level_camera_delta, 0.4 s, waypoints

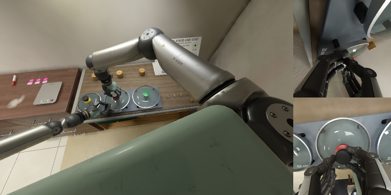R -239 616 386, 0 100 1, 99 0 10, 36, tips 0 -24 145, 23 20 146, 0 29 147, -23 14 145. L -289 654 313, 49 58 65, -51 -42 75, 0, tips 0 13 142, 23 6 142, 0 -3 145, -23 0 145. Base. Camera 734, 0 86 51, 100 0 0

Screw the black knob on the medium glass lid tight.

R500500504500589501485t500522491i500492497m500479494r500497499 L502503501499500500500t500483491i500502499m500508496r500509495 B500500500
